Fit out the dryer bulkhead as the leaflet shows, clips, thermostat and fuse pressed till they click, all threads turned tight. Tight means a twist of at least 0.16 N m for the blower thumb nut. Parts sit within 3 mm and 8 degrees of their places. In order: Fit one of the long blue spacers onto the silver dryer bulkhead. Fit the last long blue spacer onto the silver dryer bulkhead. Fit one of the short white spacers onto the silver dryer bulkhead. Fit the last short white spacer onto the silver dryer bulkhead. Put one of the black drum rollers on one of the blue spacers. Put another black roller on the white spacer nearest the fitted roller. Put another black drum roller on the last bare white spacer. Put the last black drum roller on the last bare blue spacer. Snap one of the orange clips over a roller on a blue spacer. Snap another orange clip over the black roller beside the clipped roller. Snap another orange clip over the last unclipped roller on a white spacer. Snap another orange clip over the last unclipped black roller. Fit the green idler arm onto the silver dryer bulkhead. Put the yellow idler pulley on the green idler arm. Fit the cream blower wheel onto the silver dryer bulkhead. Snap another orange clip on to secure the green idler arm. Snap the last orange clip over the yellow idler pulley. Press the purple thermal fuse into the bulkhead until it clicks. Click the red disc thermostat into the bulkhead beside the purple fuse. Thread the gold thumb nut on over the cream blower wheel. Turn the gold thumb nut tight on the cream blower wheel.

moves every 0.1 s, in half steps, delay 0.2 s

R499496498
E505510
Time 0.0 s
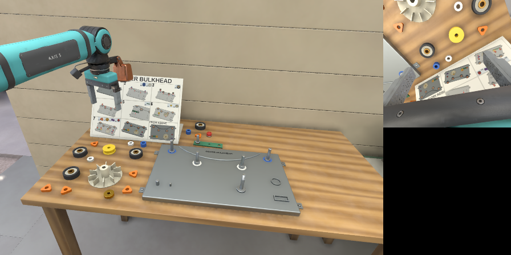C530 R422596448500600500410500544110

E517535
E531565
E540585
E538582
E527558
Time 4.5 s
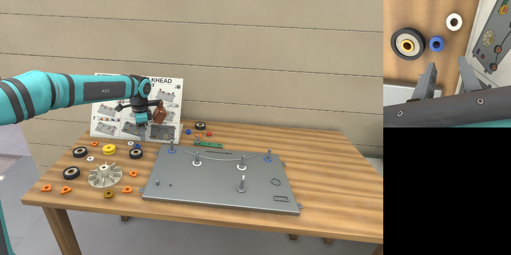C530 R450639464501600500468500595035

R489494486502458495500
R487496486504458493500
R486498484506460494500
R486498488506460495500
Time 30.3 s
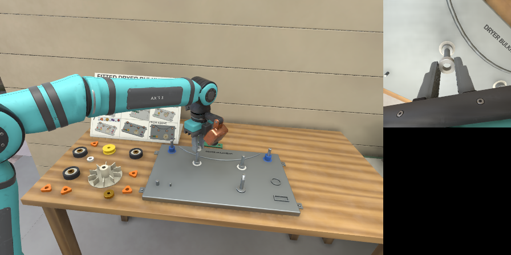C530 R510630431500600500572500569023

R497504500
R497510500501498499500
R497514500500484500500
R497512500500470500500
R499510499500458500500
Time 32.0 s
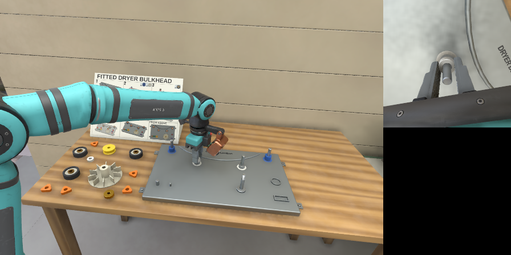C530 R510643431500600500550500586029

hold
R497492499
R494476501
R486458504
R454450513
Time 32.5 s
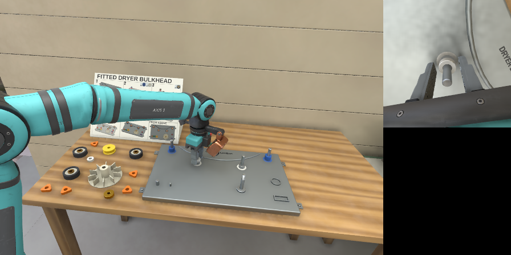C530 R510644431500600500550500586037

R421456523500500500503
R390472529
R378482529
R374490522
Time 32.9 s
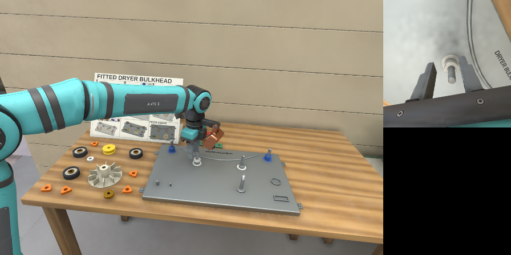C530 R501636434500600500550500586040

R374494518
R373498512
R372498507
R371498501
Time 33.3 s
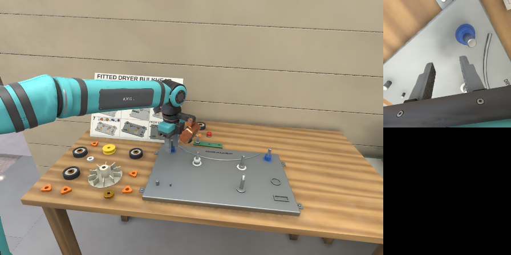C530 R479635438500600500550500586040

R372496498
R372496495
R373496493
R372498491
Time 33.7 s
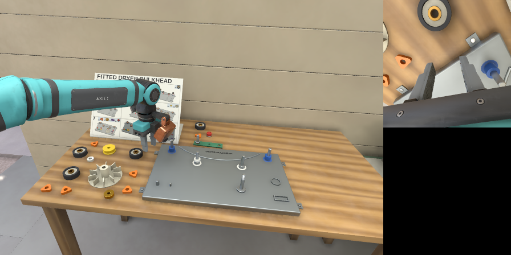C530 R454635438500600500550500586040

R372498491
R372498491
R373500493
R373506493
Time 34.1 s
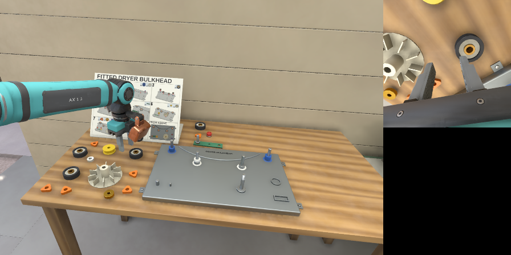C530 R434635437500600500550500586040

R378510497
R392518498
R411524498
R439528498
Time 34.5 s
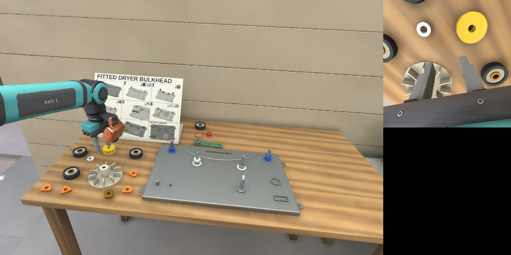C530 R412637437501600500550500586040

R465526500
R486518499
hold
hold
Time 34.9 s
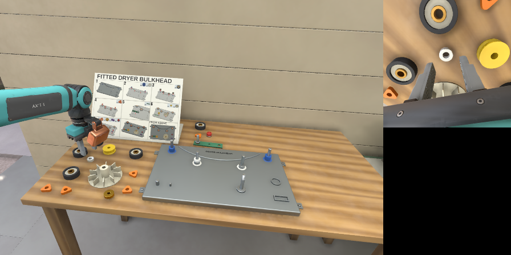C530 R402642437500600500550500586040

hold
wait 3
R502496499
hold
hold
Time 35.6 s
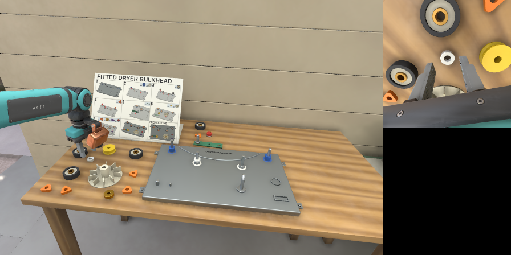C530 R401643437500600500550500586040

hold
R501514497
R502530496
R502540496
R501536497502500499500
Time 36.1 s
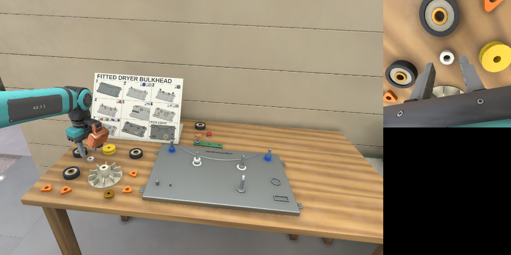C530 R402644436500600500550500586040

R499526498
R499514498
hold
hold
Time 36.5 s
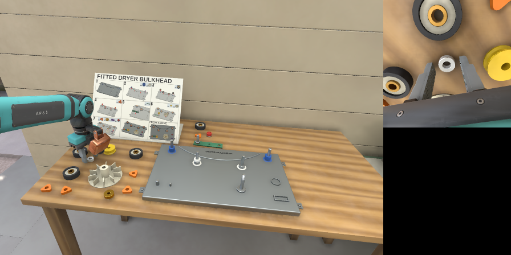C530 R402651436500600500550500586040

hold
R499498498500500500460
hold
hold
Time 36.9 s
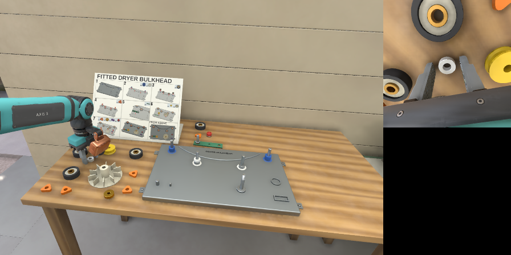C530 R402651436500600500550500586038

hold
R501486497
R502464499
R508434498
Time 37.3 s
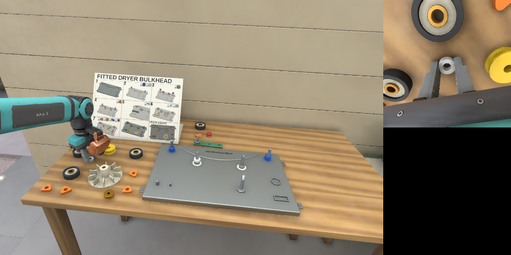C530 R402651436500600500550500586023

R519406496
R541394495
R570400494
R597424492
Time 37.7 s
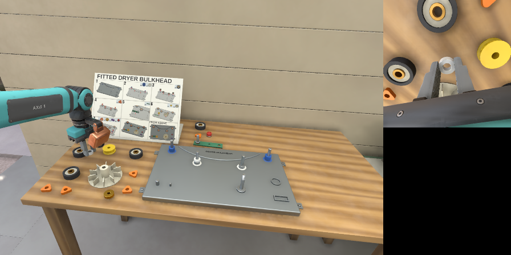C530 R405637436500600500550500586023

R616452493
R627474491
R630488489
R633494490
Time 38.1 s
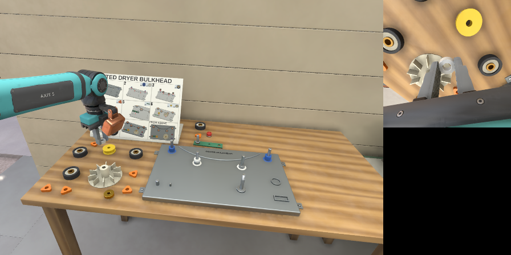C530 R423627435499600500550500586023

R633498490
R635498489
R634500487
R632498488
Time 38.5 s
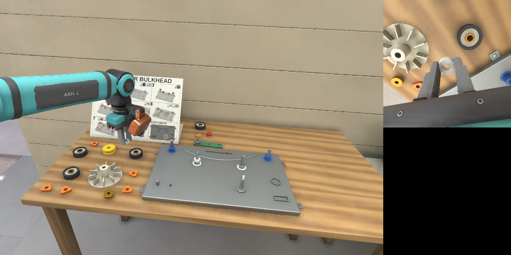C530 R447626433499600500550500587023

R633500490
R633498490
R633500490
R633500490
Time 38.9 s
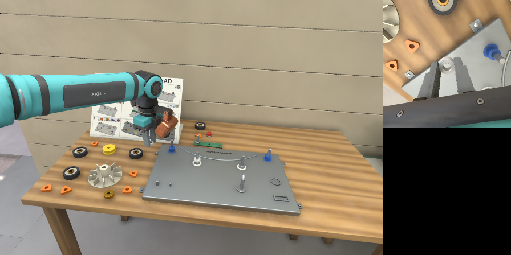C530 R470626432499600500550500586023

R633498490
R633498490
R631498491
R631498491
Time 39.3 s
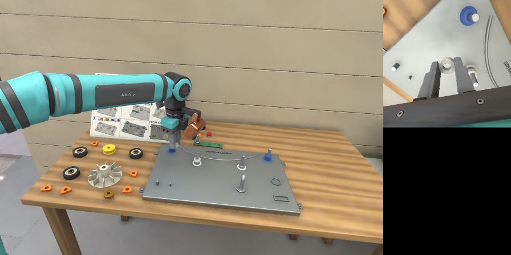C530 R497626430499600500550500587023

R631498491
R630496489
R628496490
R628498490
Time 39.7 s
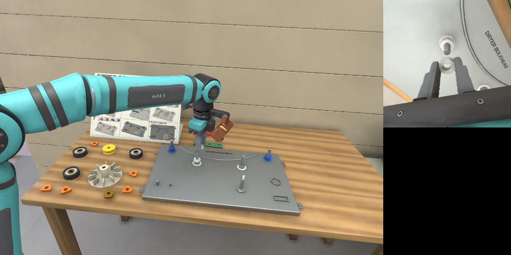C530 R518626429499600500550500587023

R627500491
R620502491
R607502493
R584506493
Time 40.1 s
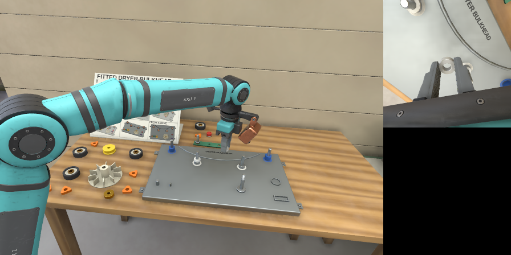C530 R541627427499600500550500586023

R557510495
R530510496
R511504498
hold
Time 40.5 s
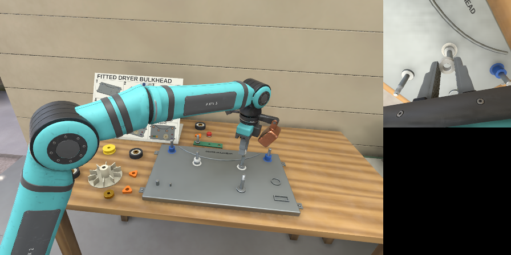C530 R553629426500600500550500586023

hold
R497496499
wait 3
R496494500
hold
hold
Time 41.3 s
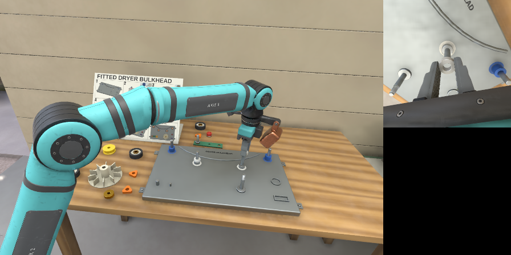C530 R554630426500600500550500586023

hold
R498504501
R497512502500498500500
R497516502500484500500
R497512499499470498500
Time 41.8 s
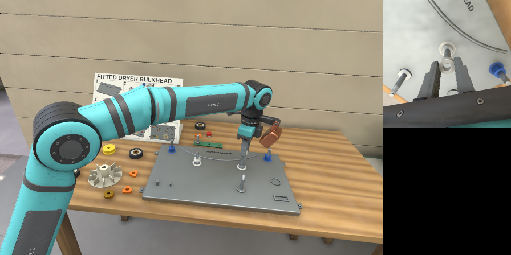C530 R554631427500600500550500587023

R497508499499458498500
R497510499500458500500
R498524501500470500500
R498536501
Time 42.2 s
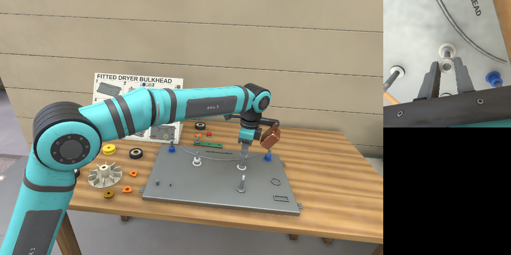C530 R553633427501600500530500595023

R498544499
R498542499
R498532499
R498516500
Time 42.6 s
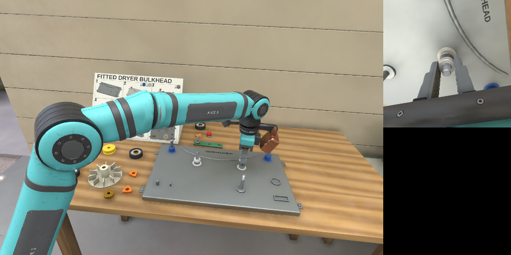C530 R553641427500600500524500597023

R498504499
hold
hold
R498498499500500500514
hold
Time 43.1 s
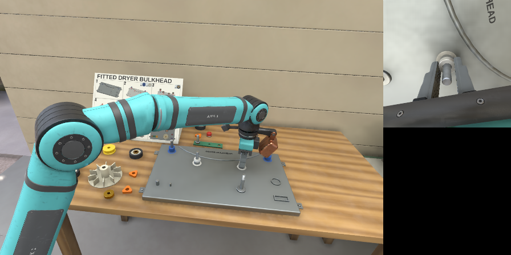C530 R554643427500600500524500597023

hold
hold
R496492499
R496474501
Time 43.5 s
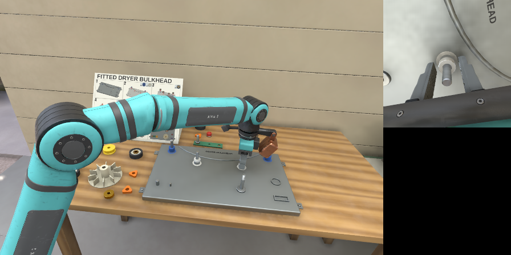C530 R554644427500600500524500597037

R490452501500500500533
R464430505
R433424511
R397436518
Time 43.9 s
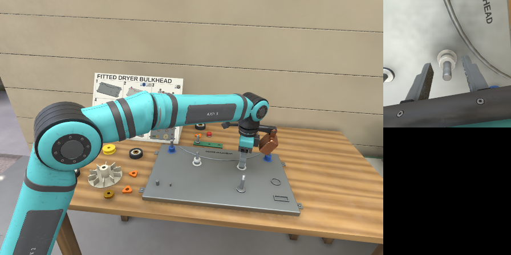C530 R552638427500600500524500597069

R380458522
R370480525
R370490525
R368496523
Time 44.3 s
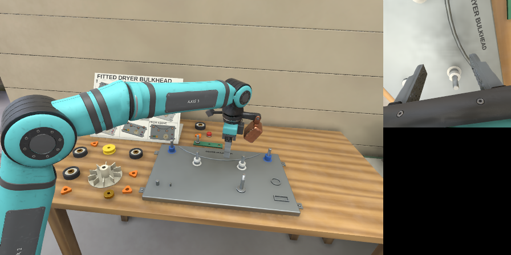C530 R533629431501600500524500597070

R368496523
R366496524
R368496523
R368496523
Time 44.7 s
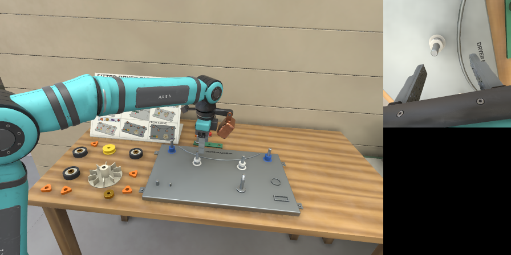C530 R509629435501600500524500597070

R368496523
R366496524
R366498524
R368500523
